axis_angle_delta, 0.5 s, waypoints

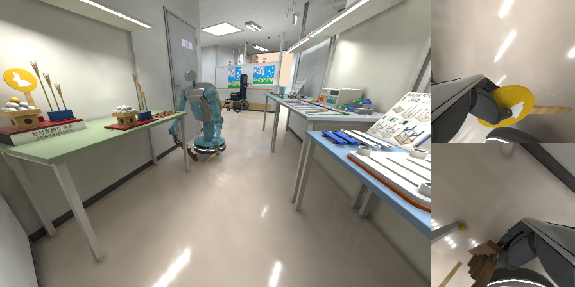R 392 -151 279, -29 86 -42, 11 -40 -91, 7, tips 14 33 124, 21 54 125, 3 56 125. L 228 358 241, -22 -76 -61, 43 -64 64, 3, tips 14 -35 124, 24 -52 126, 3 -54 125. Base. Camera 1415 1567 1036, -65 -66 -37, -71 70 -1

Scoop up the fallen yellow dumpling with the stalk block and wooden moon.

right position: 0.1 0.0 0.1; rotation: 0.94 0.22 0.25 0.8; gripper: 0.0; thumb: 0.6 3.3 -1.5; index: -0.2 -1.9 -0.9; middle: 0.1 -0.9 -0.4
left position: -0.1 0.1 -0.1; rotation: -0.60 0.36 0.71 0.5; gripper: 0.0; thumb: 0.4 -2.3 -0.8; index: -0.4 1.6 -0.7; middle: 0.1 0.7 -0.3
base: 0.0 0.0 0.0
